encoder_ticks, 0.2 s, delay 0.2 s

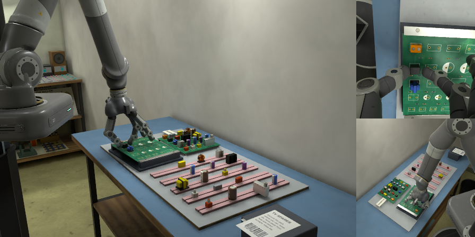R joints -59 26 -10 139 14 14 -9, 296 272 870, 4 4 -100, 79 61 5, 21, tips 0 -23 174, 30 99 174, 0 22 177, -30 100 174. Torso joints 800. Base. Camera 580 -985 1301, -6 96 -27, 100 5 -3
1382,2348,1938,3630,2211,2212,1950,21,0,-23,174,30,99,174,0,22,177,-30,100,174,800,0,0,2048

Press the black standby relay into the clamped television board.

1341,2332,1891,3619,2211,2272,1921,28,0,-26,175,30,124,158,0,25,178,-30,124,158,800,0,0,2048
